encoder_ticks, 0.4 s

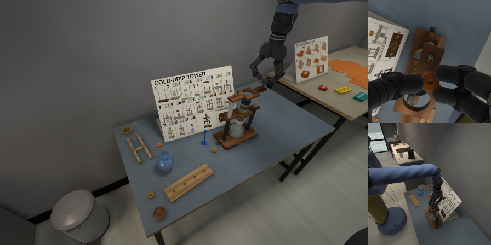R joints 131 50 -136 91 -78 25 -89, 785 -519 364, -1 0 -100, -85 -53 1, 11, tips 0 -19 158, 15 15 160, -15 15 160. Torso joints 673. Base. Head -10 43. Camera 138 -23 773, 72 -13 -69, -18 -98 0
3540,2618,502,3085,1164,2330,1038,11,0,-19,158,15,15,160,-15,15,160,673,0,0,2048,1932,2538

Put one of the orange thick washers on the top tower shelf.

3533,2620,500,3085,1170,2319,1038,0,0,-17,158,15,11,158,-15,11,158,673,0,0,2048,1932,2538
